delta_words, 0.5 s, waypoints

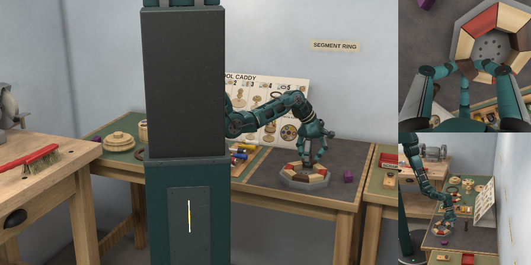R 391 710 1592, 1 100 -3, -100 1 -10, 33, tips 0 -23 152, 25 15 153, -20 11 152. Base. Camera 760, -1 35 94, 100 2 0

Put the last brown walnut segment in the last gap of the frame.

R right 1 down 11 close 15t500503499i490494496m505497498 B500500500
